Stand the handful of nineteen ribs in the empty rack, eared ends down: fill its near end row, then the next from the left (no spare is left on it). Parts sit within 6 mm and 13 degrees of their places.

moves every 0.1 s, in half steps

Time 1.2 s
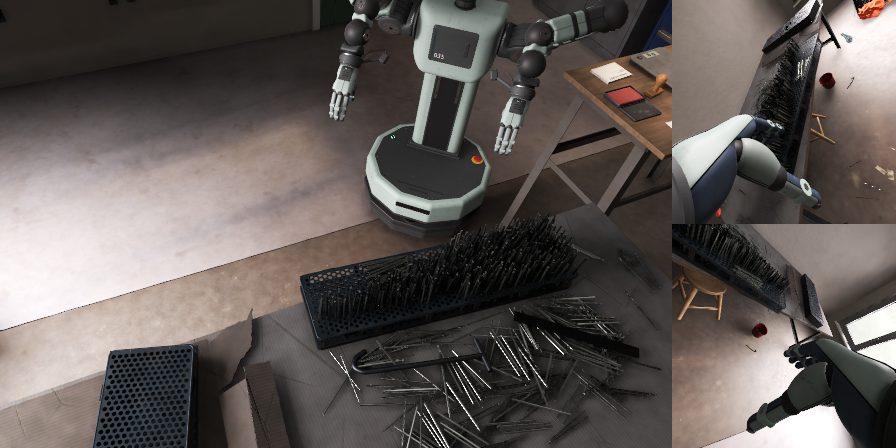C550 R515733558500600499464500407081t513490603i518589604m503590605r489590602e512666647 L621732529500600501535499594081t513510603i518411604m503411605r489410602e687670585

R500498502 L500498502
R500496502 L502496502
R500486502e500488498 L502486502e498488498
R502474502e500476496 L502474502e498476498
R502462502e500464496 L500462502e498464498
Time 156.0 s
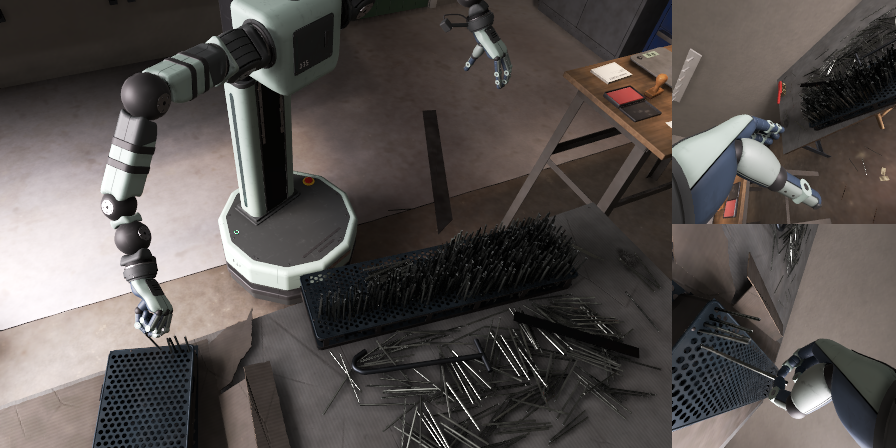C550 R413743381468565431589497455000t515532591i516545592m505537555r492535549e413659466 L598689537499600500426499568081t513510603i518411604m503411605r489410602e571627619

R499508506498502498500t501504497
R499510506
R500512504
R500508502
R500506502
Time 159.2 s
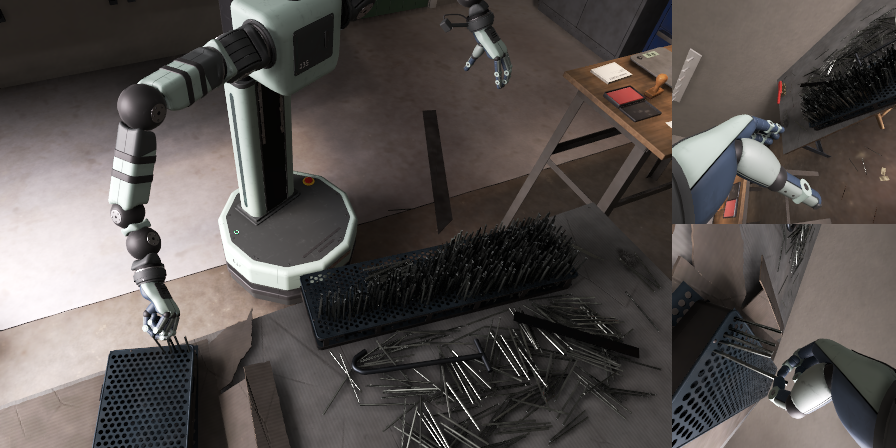C550 R414752384467560427589494455000t515532591i516545592m505537555r492535549e409666467 L598689537499600500426499568081t513510603i518411604m503411605r489410602e571627619

R499508512490500501500
R501508512490500501500
R501508512490500501500
R501508512492500501500
R499504510494500501500t501503498i500497498
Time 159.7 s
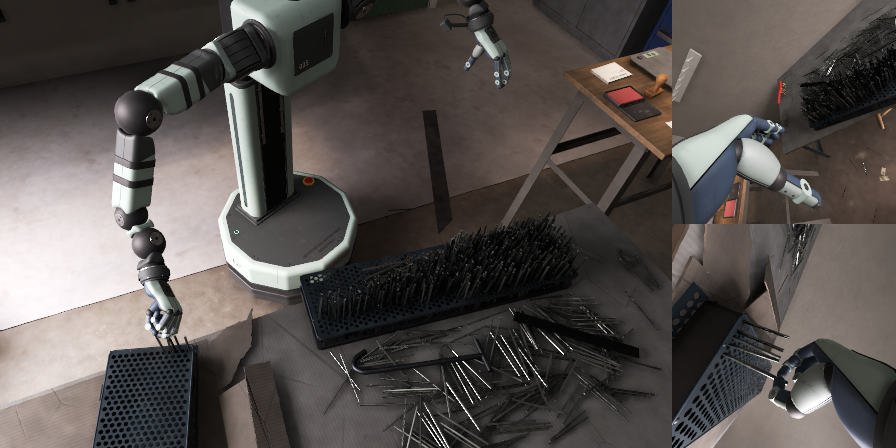C550 R414754387466553422589491455000t515532591i516545592m505537555r492535549e406671468 L598689537499600500426499568081t513510603i518411604m503411605r489410602e571627619

R499502506496500502500t500501499i500499499
Rt500499500i500501500
hold
Rt500499500i500502500
Rt500496500i500505500m500500502r500499502
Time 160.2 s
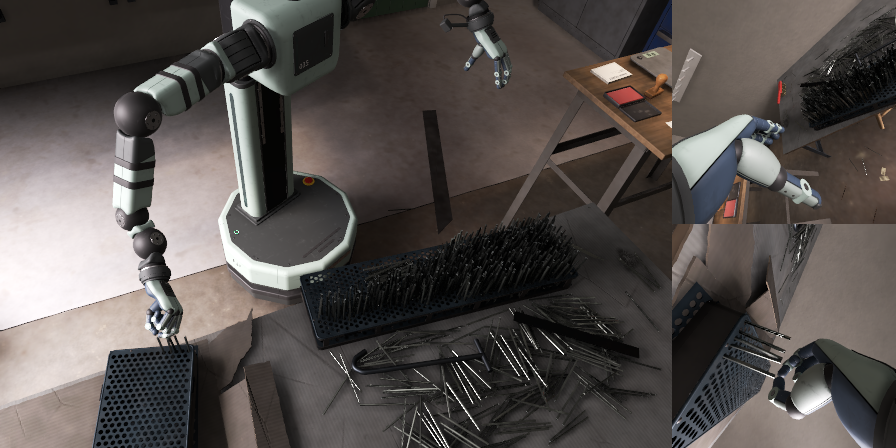C550 R413755387466552422589492455000t515531591i516546592m505537555r492535549e406672468 L598689537499600500426499568081t513510603i518411604m503411605r489410602e571627619

Rt500493500i499507500m500499504r500499504
Ri499507500m500500505r500499505
Rt500496500m500500504r500500504
Rm500500503
hold
Rr500500501
Rm500500501
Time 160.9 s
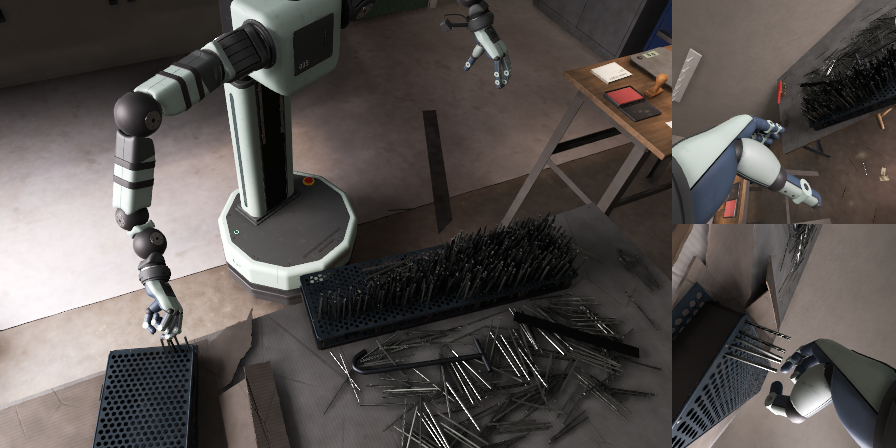C550 R413755387466552422589492455008t515525591i515554592m505537562r492534555e406672468 L598689537499600500426499568081t513510603i518411604m503411605r489410602e571627619

R500494502
R500490502
R502484502
R502480504
R500484504
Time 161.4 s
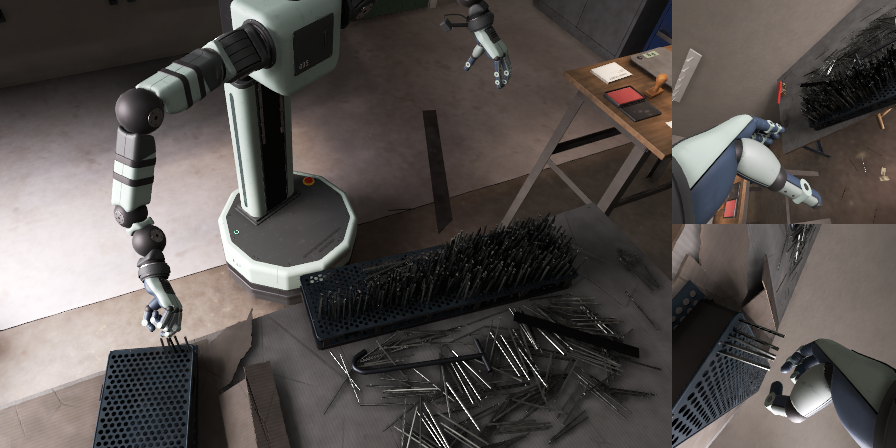C550 R414752387466552422589492456008t515525591i515554592m505537562r492534555e407669467 L598689537499600500426499568081t513510603i518411604m503411605r489410602e571627619

hold
hold
hold
hold
R503480508t500499500i500502500
R509464515500500498500t499495500i499505500
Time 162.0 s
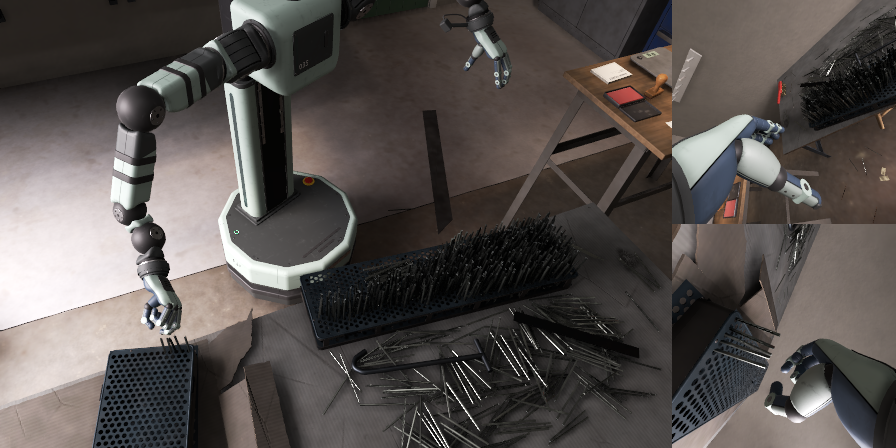C550 R414749388466552422589491456009t515524591i515555592m505537562r492534555e409667467 L598689537499600501426499568081t513510603i518411604m503411605r489410602e571627619

R527448529505502494500t499492500i499508499
R546448541509508491500t498490500i498510499
R570462549515512485500t497489501i498511499e538426506
R587484553520516480500t499489503i499512503
R595494554522516478500t500489506i500509506
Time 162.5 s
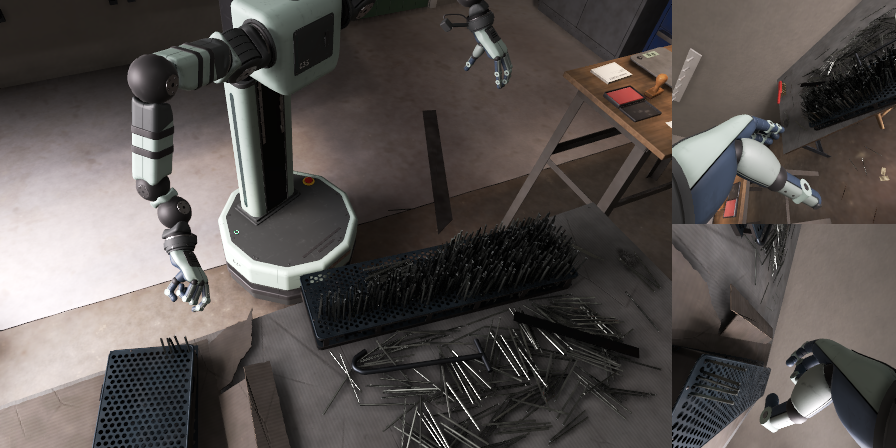C550 R431742399467565432583486446031t512510593i513570593m505537562r492534555e418650467 L599689537499600500426499568081t513510603i518411604m503411605r489410602e571627619

R597496554524516478500i500506506
R597496556524516476500i500504504e523462510
R597496556524516476500e517470510
R595496554522516478500t500499501e520478506
R593496553522516478500e526484503
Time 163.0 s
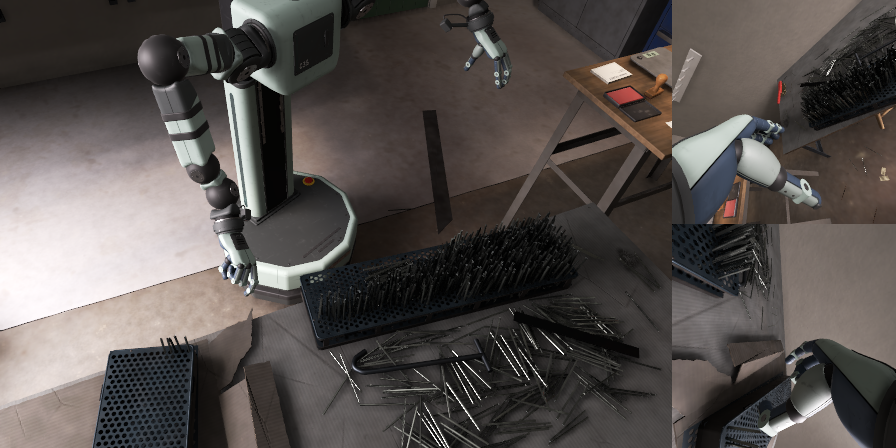C550 R456742413474584452571482431040t513503597i513576598m505537562r492534555e425641469 L598689537499600500426499568081t513510603i518411604m503411605r489410602e571627619

R593496553524516478500e530490497
R593498553524518478500
R593498553524518478500
R591500553524518476500
R593498551522516476500
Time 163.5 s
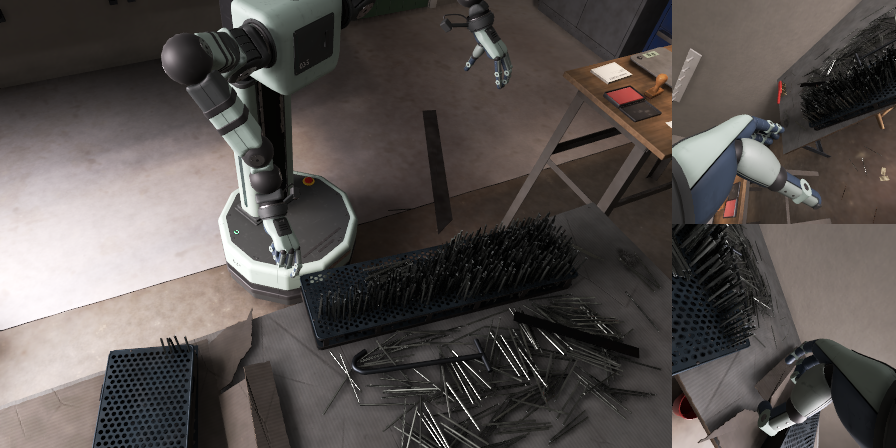C550 R482742427488596474556485418041t513503598i513576598m505537562r492534555e436639468 L599689537499600500426499568081t513510603i518411604m503411605r489410602e571626619

R593498553522516478500
R593498553522518478500
R591500551524518476500
R592512549524518476500e559518496
R588526547524518476500
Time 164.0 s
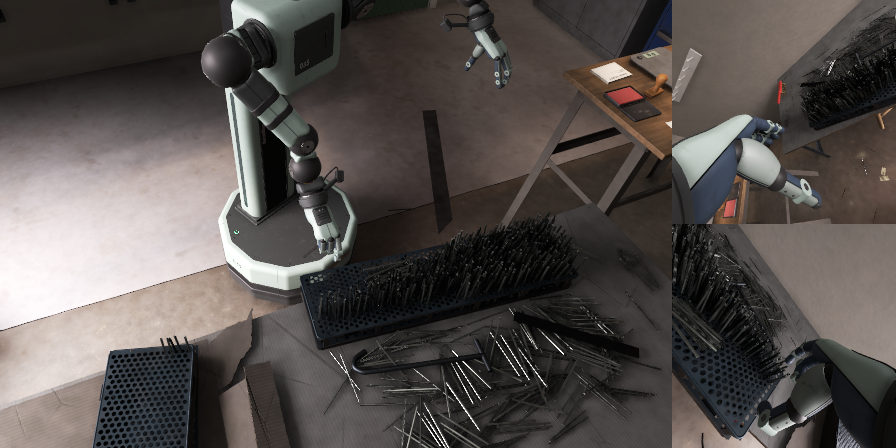C550 R507744441506600495540493409041t513503598i513576598m505537562r492534555e454639467 L599689537499600500426499568081t513510603i518411604m503411605r489410602e571626619

R578550540522516476500
R565568533520514478500
R548576523518512482500
R531570513514510485500
R517550508507506491500
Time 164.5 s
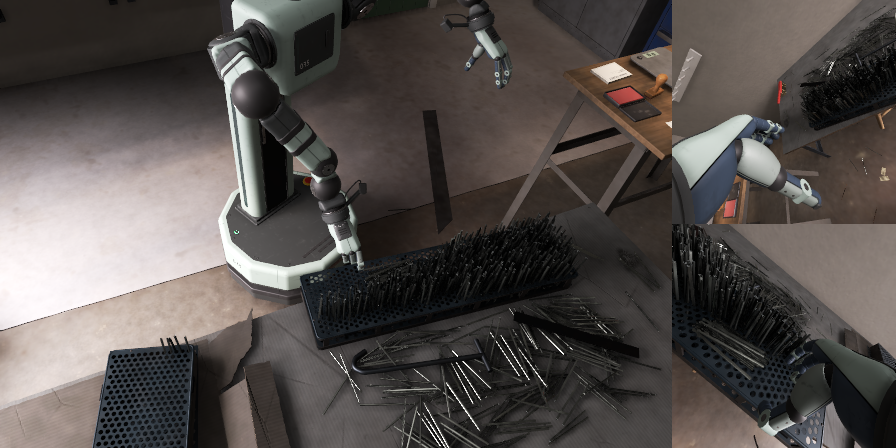C550 R522762447522597509529503404041t513503598i513576598m505537562r492534555e466654463 L599689537499600500426499568081t513510603i518411604m503411605r489410602e571627619

R508528505505504494500
R504514502
R500508502
R500504502500500498500
hold
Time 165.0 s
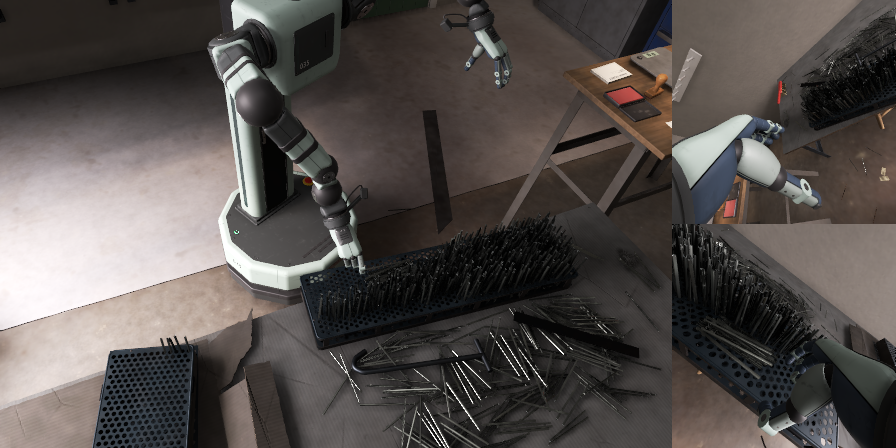C550 R523765448524596511528504404041t513503598i513576598m505537562r492534555e468658463 L599689537499600500426499568081t513510603i518411604m503411605r489410602e571627619

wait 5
R498500500
hold
hold
hold
R507510515
R515520530500502500500
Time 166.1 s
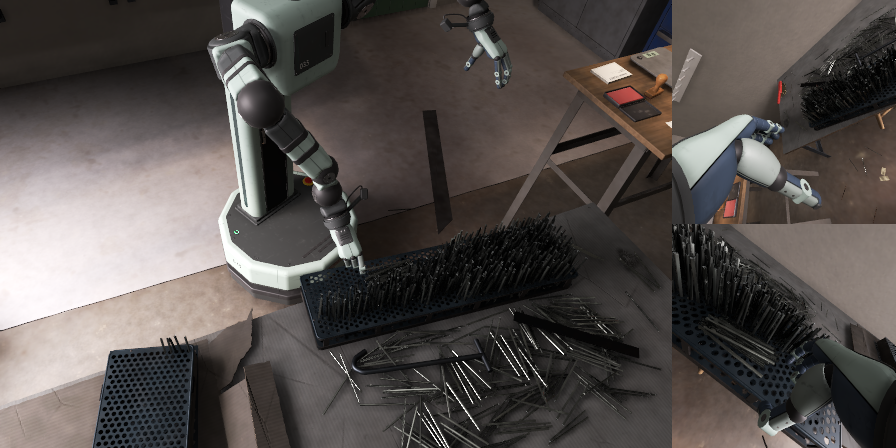C550 R524767449524596511528504404041t513503598i513576598m505537562r492534555e468659463 L598689537499600500426499568081t513510603i518411604m503411605r489410602e571627619

R519524536
R517522532
R510520521
R503514510
R500508504
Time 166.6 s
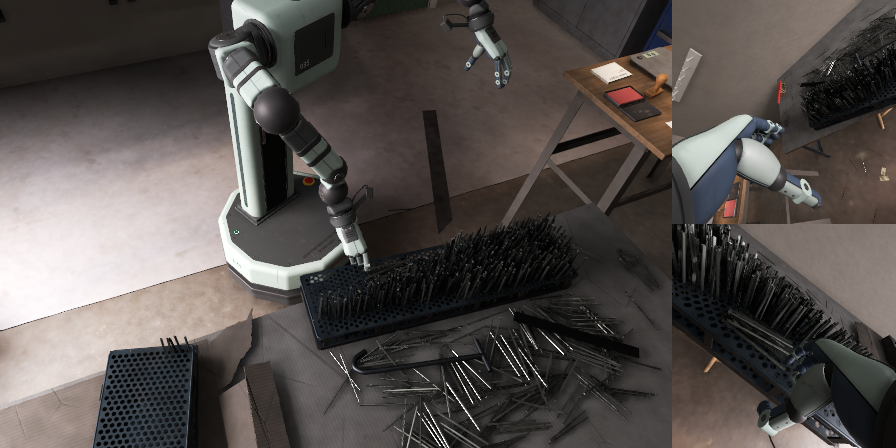C550 R527772455524596510527504404041t513503598i513576598m505537562r492534555e476664464 L599689537499600500426499568081t513510603i518411604m503411605r489410602e571627619

hold
hold
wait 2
R500504500
R500508502
R500508504500502500500
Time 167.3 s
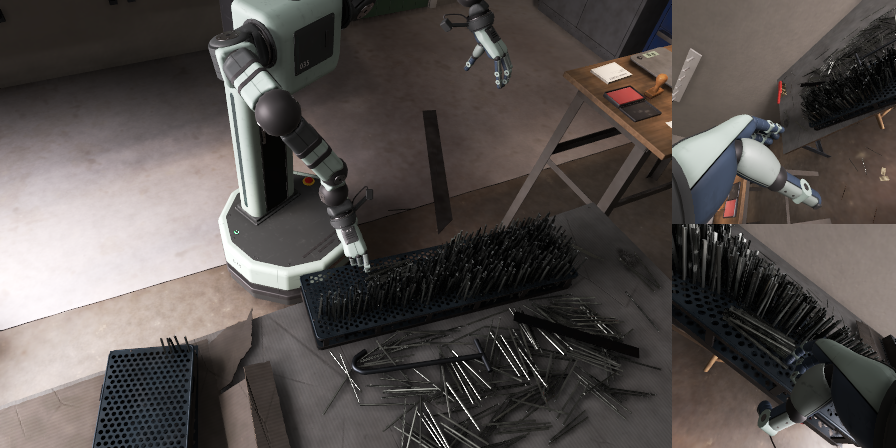C550 R527774455524596510527504404041t513503598i513576598m505537562r492534555e476665464 L599689537499600500426499568081t513510603i518411604m503411605r489410602e571627619

R500506504500504500500
R499504506500504500500
R499500506500504500500
R499500506500504500500
R499500506500504500500
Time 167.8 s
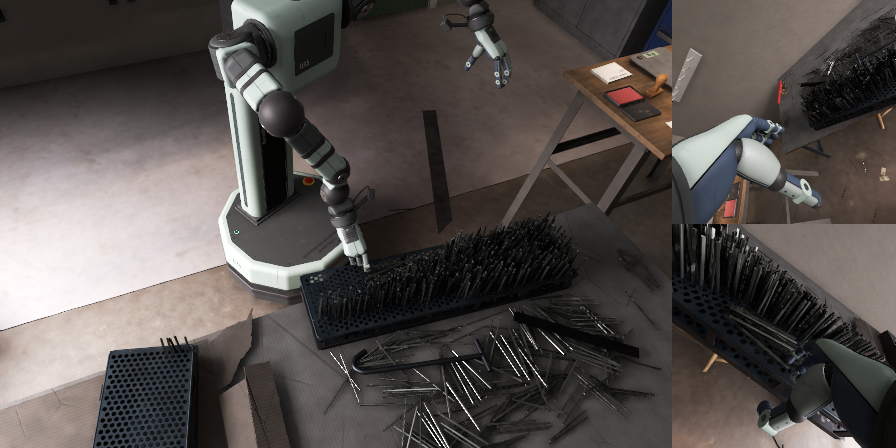C550 R527774456525596510523504403041t513503598i513576598m505537562r492534555e478666465 L599689537499600500426499568081t513510603i518411604m503411605r489410602e571627619

R499498508498506500500
R499498510500508500500
R499498510500510500500
R499496508500508500500t500502498i500498498
R498490504t500505494i500494494
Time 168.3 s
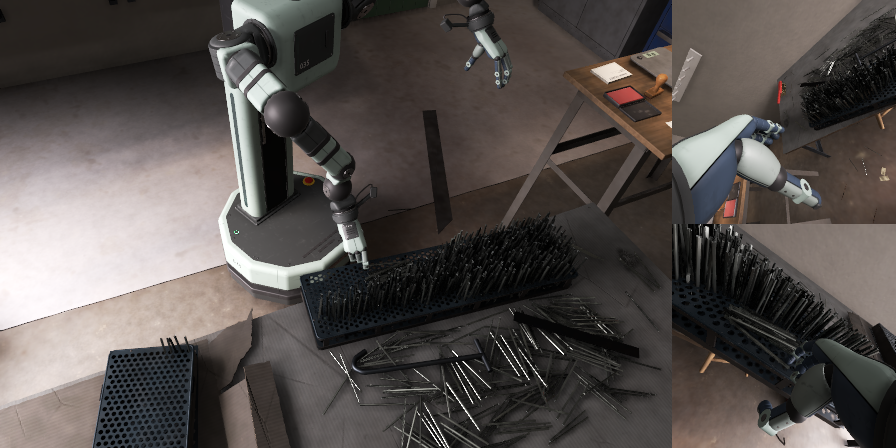C550 R527774458525596508517503401039t513504597i513575597m505537562r492534555e480667466 L599689537499600500426499568081t513510603i518411604m503411605r489410602e571627619

R494484499500502500500t500509493i500491493
R490484495500502498500t501510494i501490495
R489490491499504494500t501510497i501490498
R489498487499504492500t501511499i501490500
R491502487499504492500t501510500i501489500
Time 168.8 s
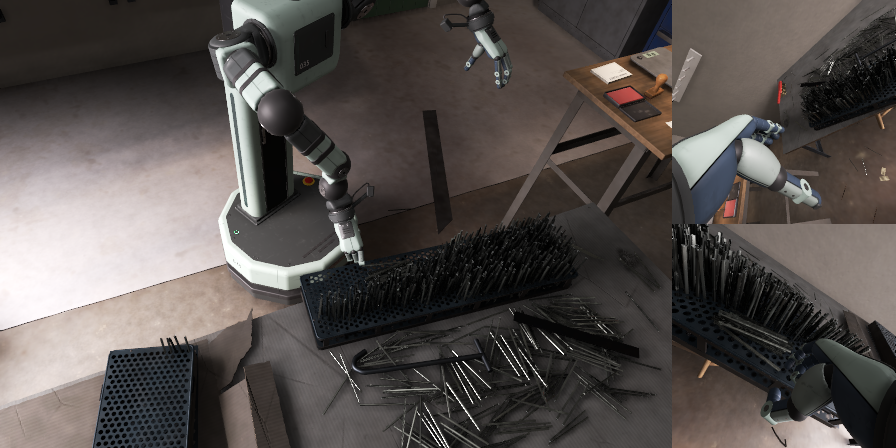C550 R525772456529595506514502401017t514518590i514559592m505537562r492534555e477665465 L599689537499600500426499568081t513510603i518411604m503411605r489410602e571627619

R491502487499504492500i501495500
R491502489499504490500i501495500
R489504489501504490500t500504500i500496500
R489504489501504492500t499496499i500497499
R491502487499504492500t500503498i501491497m500500498r500500498
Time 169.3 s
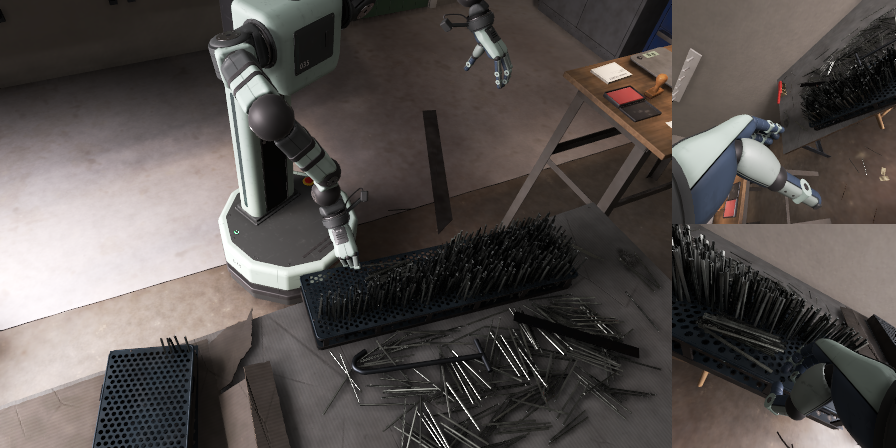C550 R523773453537593505511501401008t514524590i515552591m505537562r492534555e473667463 L599689537499600500426499568081t513510603i518411604m503411605r489410602e571627619

R493502487499504490500t500499500i500499500m500500501r499500500
R493502489499504492500t501502501m500500501r500500501
R493502491499502494500t500502501m500500501r500500501
R494500495500502496500t501504498i501496498m500500499r500500499
Rt500501500i500501500m500500499r500500499
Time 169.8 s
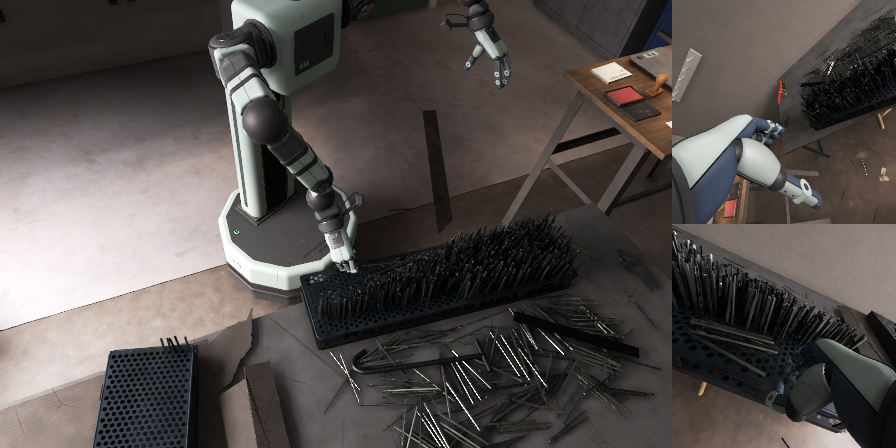C550 R522773450542591504508500400003t515527590i515549590m505536562r492534555e470668461 L599689537499600500426499568081t513510603i518411604m503411605r489410602e571627619

R500500502500500498500t500501500r500500501
R500500502m500500501r500500501
hold
hold
R512500501
R526504505500502500500e516518504
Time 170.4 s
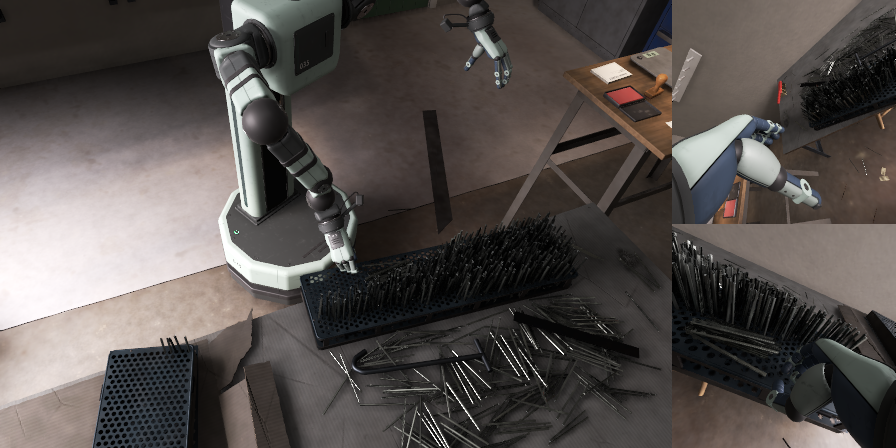C550 R523773450542590503508500400004t515527590i515552591m505536563r491534556e471669462 L599689537499600500426499568081t513510603i518411604m503411605r489410602e571627619

R532508505e522520506
R530508505
R520508504
R510508503
R502506500
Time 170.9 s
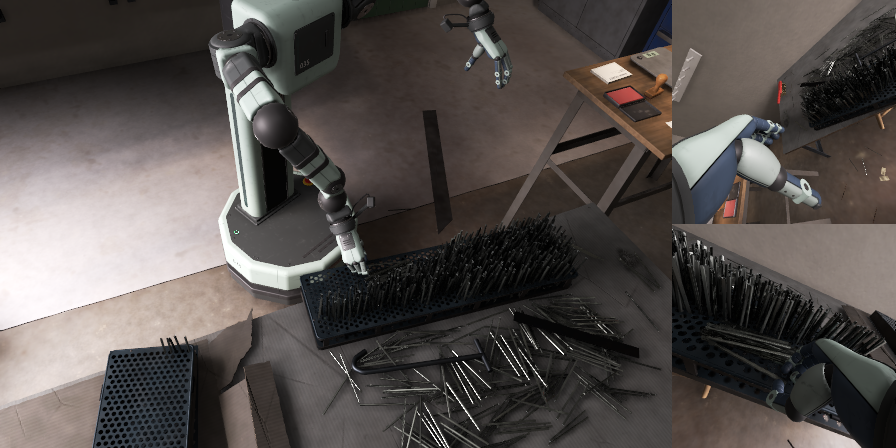C550 R530776451542591503507500400004t515527590i515552591m505536563r491534556e475672463 L599689537499600500426499568081t513510603i518411604m503411605r489410602e571626619

hold
hold
Rt500502500i500499500
Rt500505500i500496500
hold
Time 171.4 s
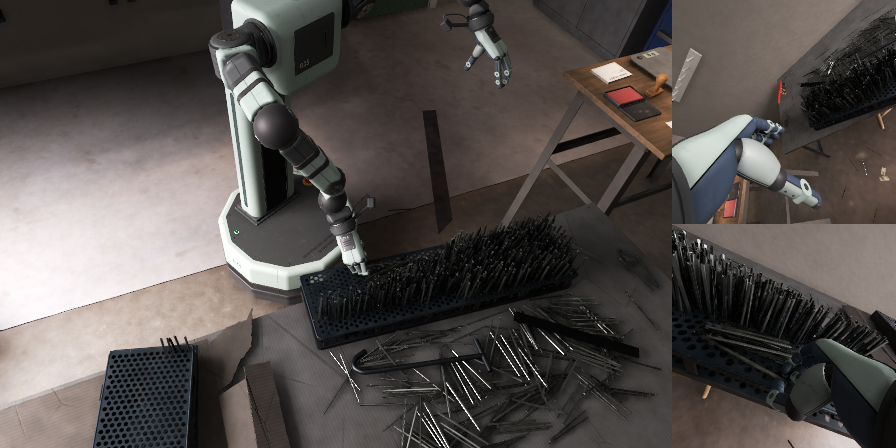C550 R530776451542590503507500400002t515529590i515551591m505536563r491534556e475673463 L599689537499600500426499568081t513510603i518411604m503411605r489410602e571626619

Rt500504500i501496500
Rt500503500i501495500
hold
Rt500503500i500496500
Rt500500499i500499499
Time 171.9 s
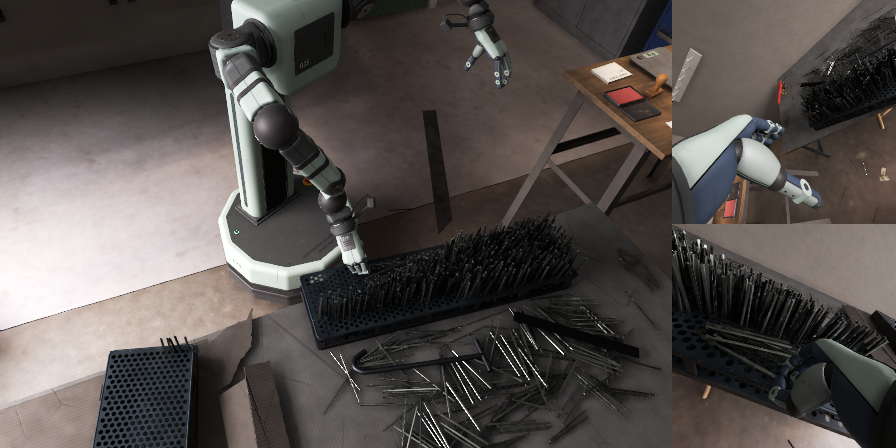C550 R530776451542590503507500400000t515533591i516546592m505536563r491534556e475673463 L599689537499600500426499568081t513510603i518411604m503411605r489410602e571626619

Rt500502498i500497498m500500498r500500498
Rt501503497i501496497m500500497
Rr500500497
Ri501497498m500500497
Rt500502499i500498499m500500497r500500498
Rr500500498
Rr500501498
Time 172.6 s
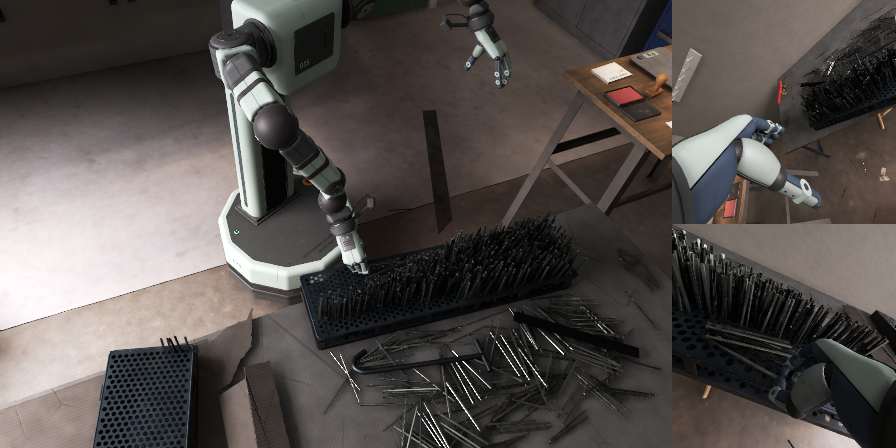C550 R530776451542590503507500400000t515532590i516546591m505537558r492534552e475673463 L599689537499600500426499568081t513510603i518411604m503411605r489410602e571626619

R500498502500500502500
R500490502499500508500
R502482500497500514500
R504474496492496521500
R507470495487490527500
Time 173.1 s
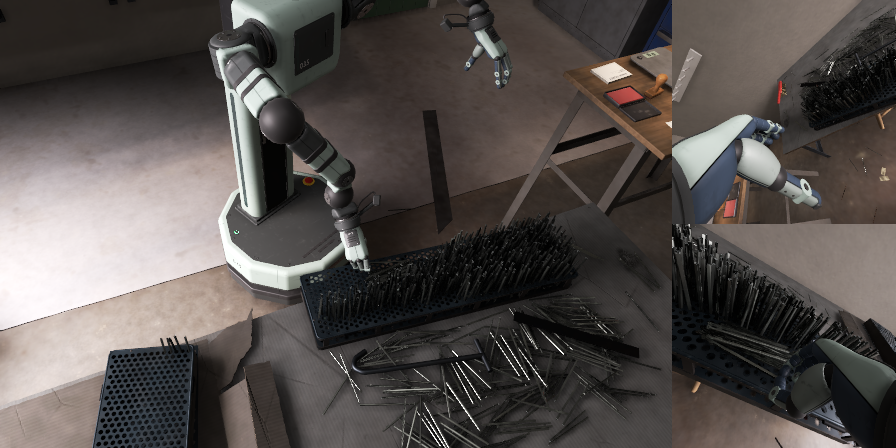C550 R530773450531595501510498400000t515532590i516545591m505537557r491535551e478670465 L599689537499600500426499568081t513510603i518411604m503411605r489410602e571626619

R509466491485486529500
R511468489483482528500
R511468487481480526500
R513470487481478526500
R517470490481478526500
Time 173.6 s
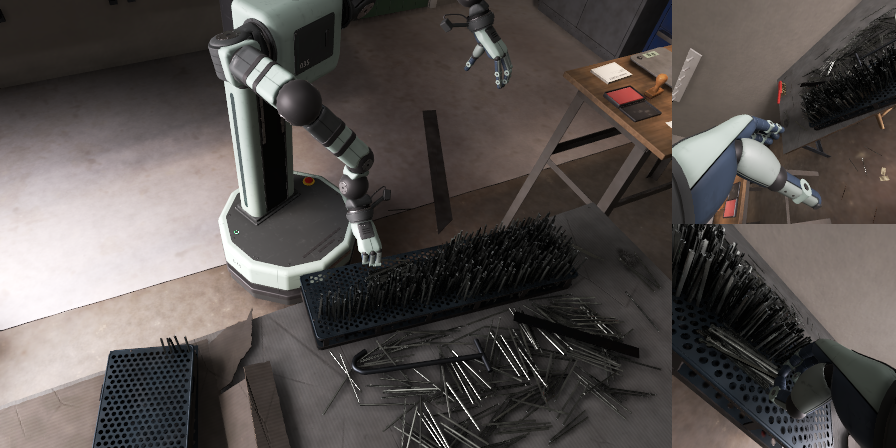C550 R533765447508599489529487405000t515532590i516546591m505537557r491535551e486663471 L599689537499600500426499568081t513510603i518411604m503411605r489410602e571626619

R517472492481478528500
R519472492481480526500
R521472494481480526500
R522472496481478526500
R524474498481478526500
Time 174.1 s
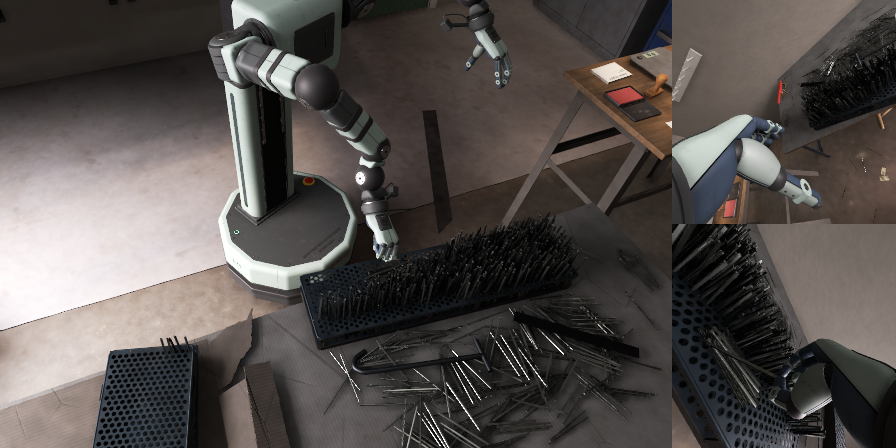C550 R538758445488595472550482415000t515532590i516546591m505537557r491535551e495659479 L599689537499600500426499568081t513510603i518411604m503411605r489410602e571626619

R524476500481478526500
R526478503481478526500
R528478505481480526500
R526480505481480526500
R522474504481478526500e521502530
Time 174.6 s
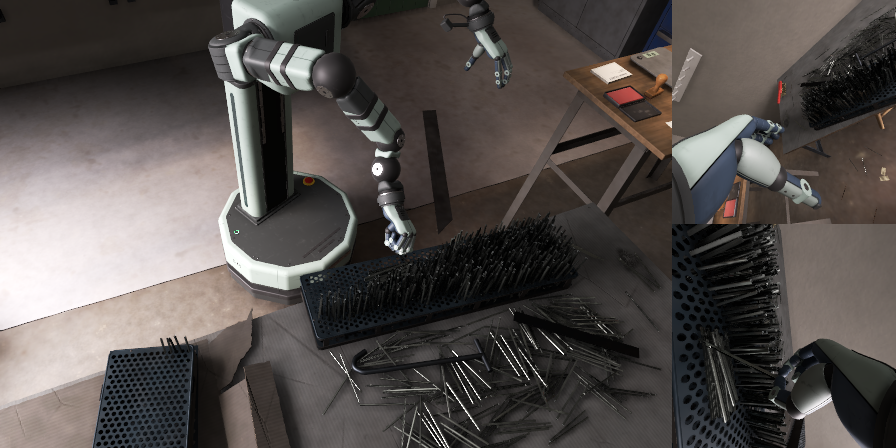C550 R545752445473584453569483430000t515532590i516546591m505537557r491535551e503659489 L599689537499600500426499568081t513510603i518411604m503411605r489410602e571626619

R510462503481478526500
R486436497484480523500
R461414490486484519500
R441408482488486517500
R428418475488488517500
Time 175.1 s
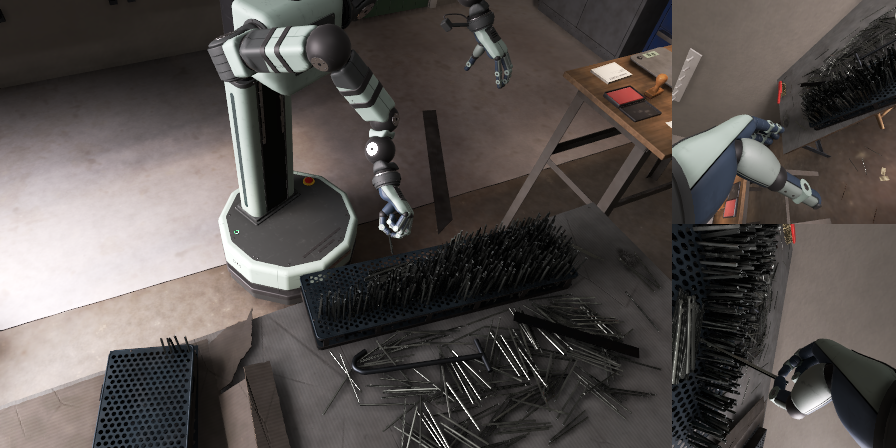C550 R538733442467571438582490444000t515532590i516546591m505537557r491535551e500646492 L599689537499600500426499568081t513510603i518411604m503411605r489410602e571627619

R417440466491490513500
R408460459495494510500
R400480454497496506500e430466457
R398492452
R396498450500498502500
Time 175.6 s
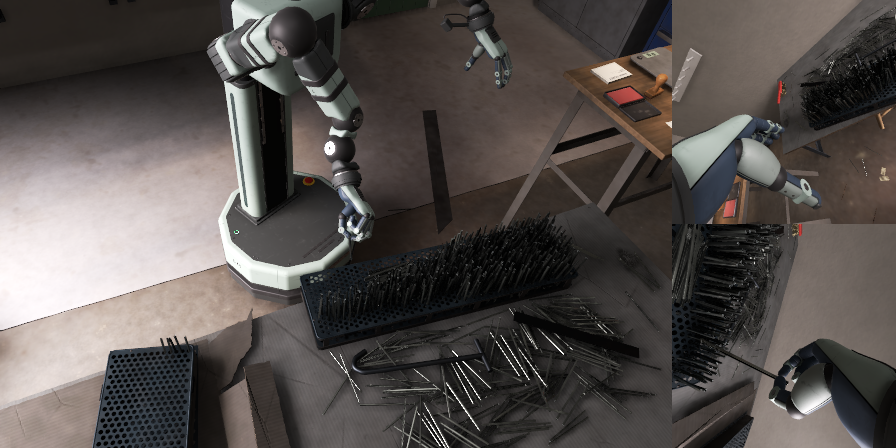C550 R513725430465566433585493448000t515532590i516546591m505537557r491535551e483633484 L599689537499600500426499568081t513510603i518411604m503411605r489410602e571627619

R398498450
R398496452498498502500
R398496452
R400498452500498502500
R400498452500498502500
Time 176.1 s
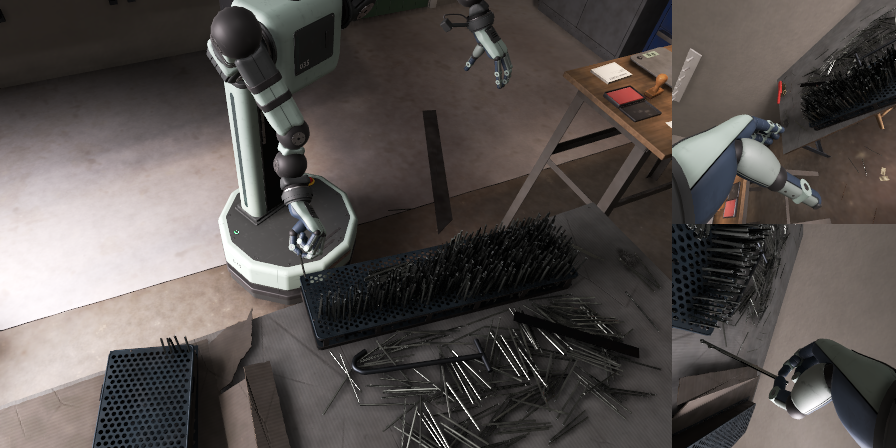C550 R487725417465564432586494450000t515532590i516546591m505537557r491535551e458629475 L599689537499600500426499568081t513510603i518411604m503411605r489410602e571627619

R400496452498498502500
R400496450498498502500
R402496450498496502500
R400496452
R400496452498498502500
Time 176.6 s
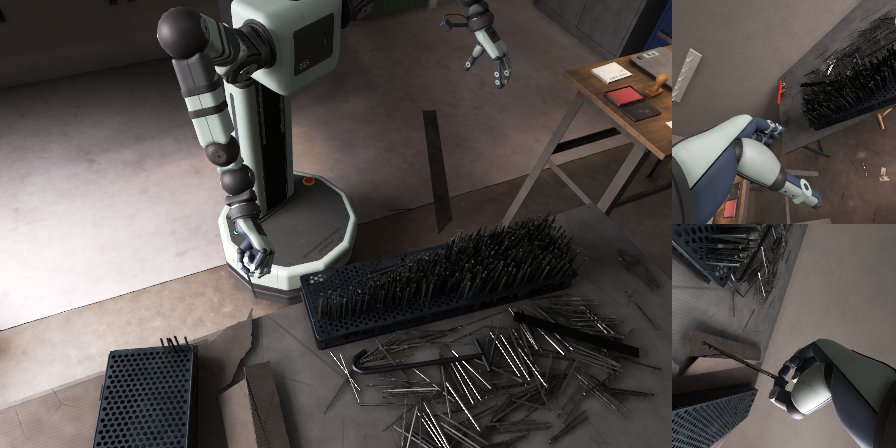C550 R460724404465563431587495451000t515532590i516545591m505537557r491535551e435630474 L598689537499600500426499568081t513510603i518411604m503411605r489410602e571627619

R400496450498498502500e472512495
R400496450498498502500e487516491
R400496450498498502500e495520485
R398496452498498502500e485526485
R398496452498498502500e471532485
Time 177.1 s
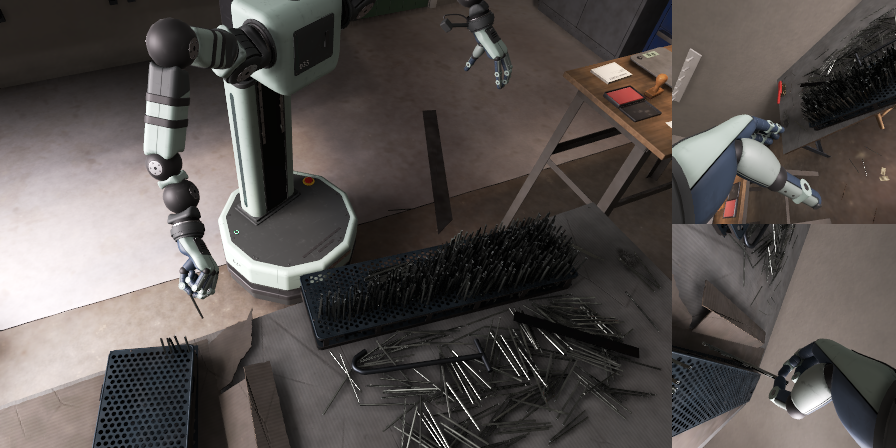C550 R434723391465561429588496453000t515532590i516545591m505537557r491535551e429634472 L599689537499600500426499568081t513510603i518411604m503411605r489410602e571627619

R400496452498498502500e457538488
R402496452498498502500
R410496457496498502500
R425498465i501497499
R450498477498500502500i501497498m500500499
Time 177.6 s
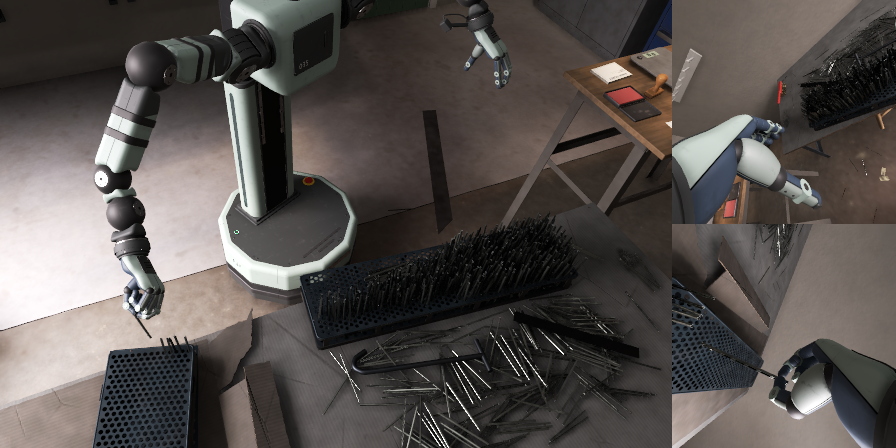C550 R411723379465559427589497455000t515532590i516545592m505537557r491535551e418645469 L598689537499600500426499568081t513510603i518411604m503411605r489410602e571627619

R471496487t500502500i500498499
R484496494
R490496499
Rm500500501
hold
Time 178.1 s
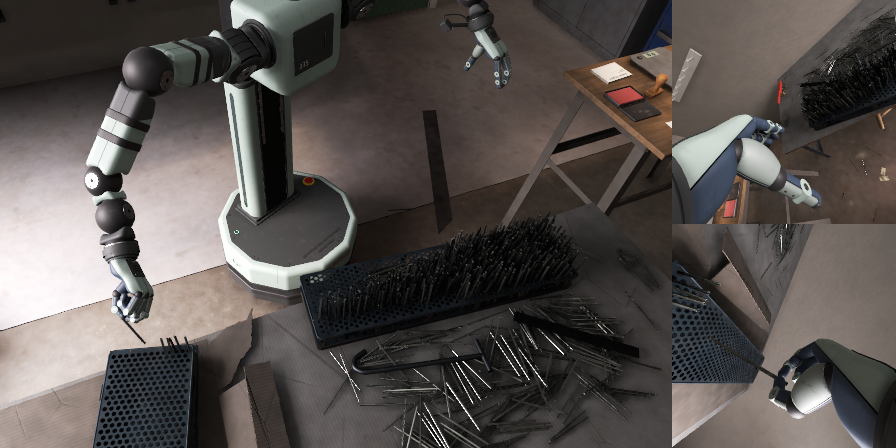C550 R408723378465559427589497455000t515532591i516545591m505536557r491535551e416647469 L598689537499600500426499568081t513510603i518411604m503411605r489410602e571627619

hold
hold
hold
R502496502
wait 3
R500516502506498505500
R502538502509498507500
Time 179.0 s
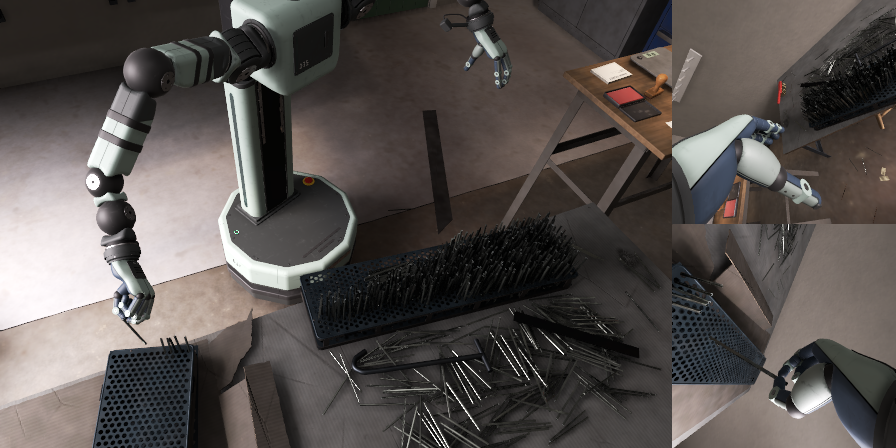C550 R408725378464560428590500456000t515532591i516545591m505536557r491535551e417648469 L598689537499600500426499568081t513510603i518411604m503411605r489410602e571627619

R502556504511498509500
R503560506511498509500
R505556511507498507500
R509550515504500502500e491528493
R507536515502500500500
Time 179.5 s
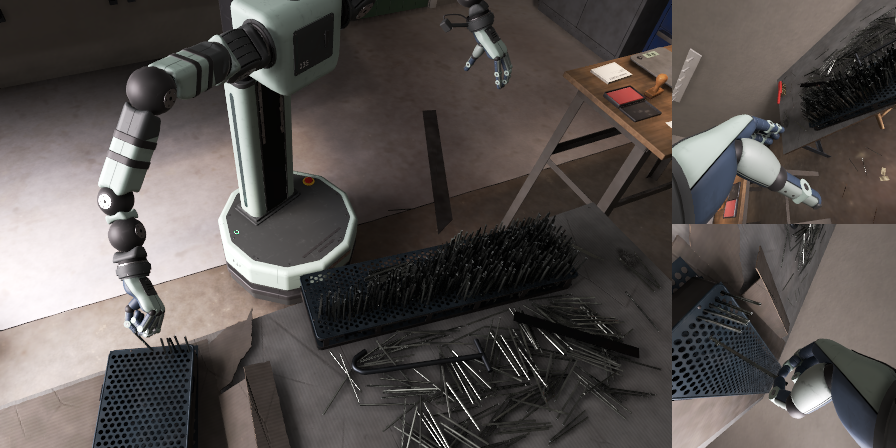C550 R409740380462563432590508456000t515532591i516545591m505536557r491535551e417655466 L598689537499600500426499568081t513510603i518411604m503411605r489410602e571627619

R505520511
R503510508
R501506506
R500504504
hold
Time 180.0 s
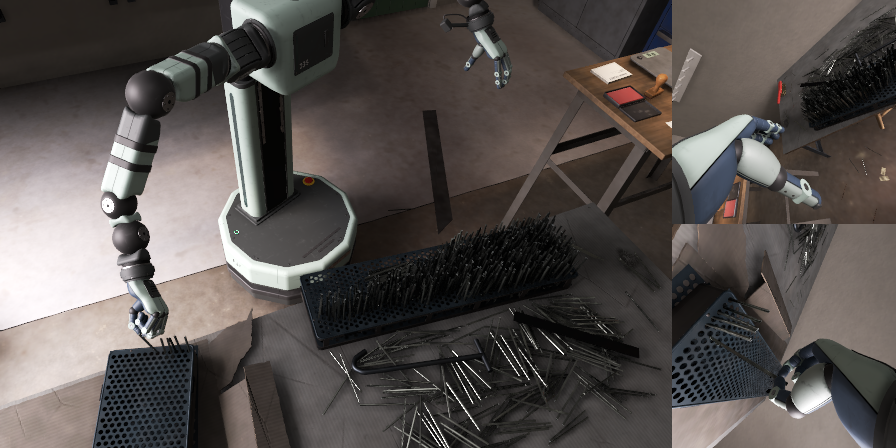C550 R410743381462563432590508457000t515532591i516545591m505536557r491535551e416657465 L598689537499600500426499568081t513510603i518411604m503411605r489410602e571627619

hold
hold
Rt500503498
hold
hold
R499500506
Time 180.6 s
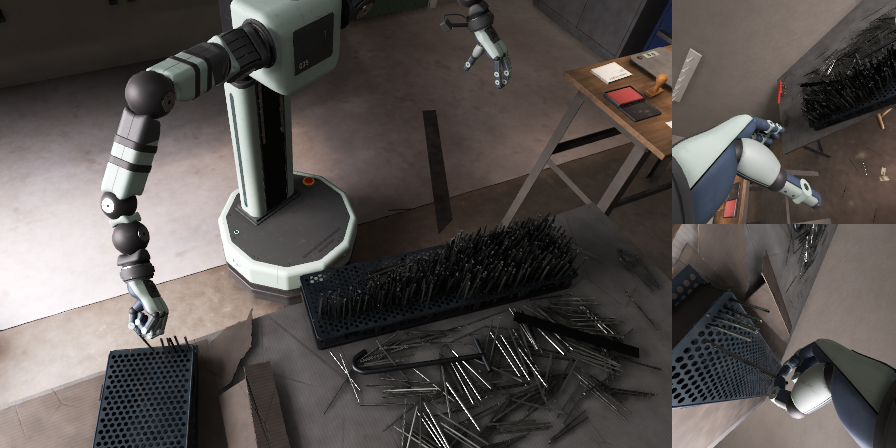C550 R410743381462563432590508457000t514533591i516546592m505536557r491535551e416657465 L598689537499600500426499568081t513510603i518411604m503411605r489410602e571626619

R499502510502500500500
R499504508
R500504504
R500508502
R500510502
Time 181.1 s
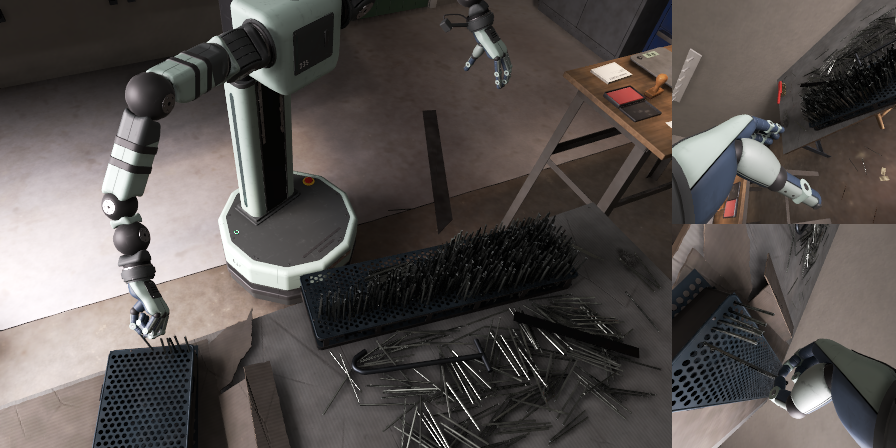C550 R410745382462564433590508457000t514533591i516546592m505536557r491535551e416658465 L598689537499600500426499568081t513510603i518411604m503411605r489410602e571626619

R500508502
R500504502
R500502502
R500500504
hold
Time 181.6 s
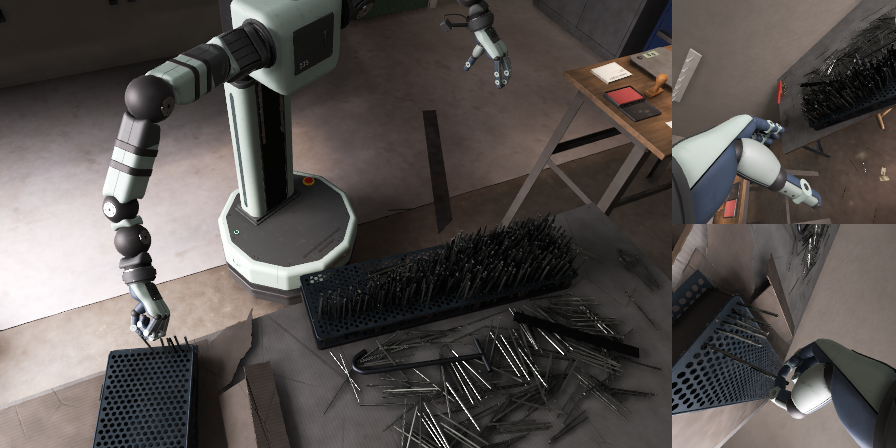C550 R410747382462564433590508457000t514533590i516546592m505536557r491535551e415660465 L598689537499600500426499568081t513510603i518411604m503411605r489410602e571626619

hold
R500498502
hold
hold
R500492502
R500486502
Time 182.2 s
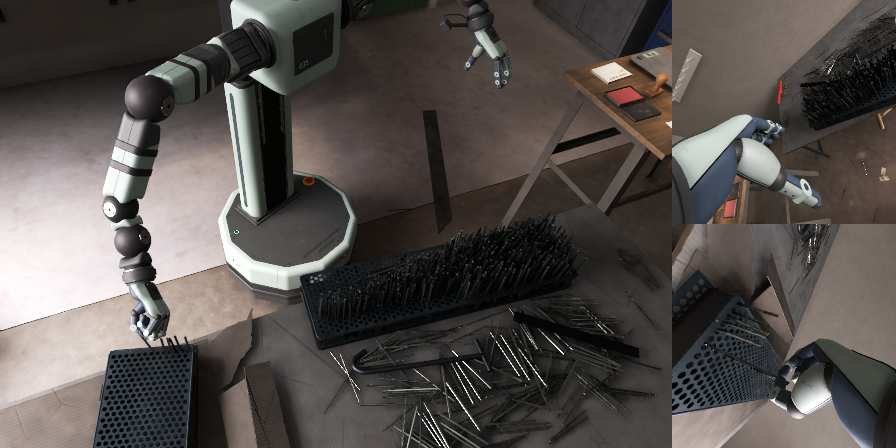C550 R409747382462564433590509457000t514533590i516546592m505536557r491535551e415660465 L598689537499600500426499568081t513510603i518411604m503411605r489410602e571626619

R500482502
R500482502
R500484502
R500486502
hold
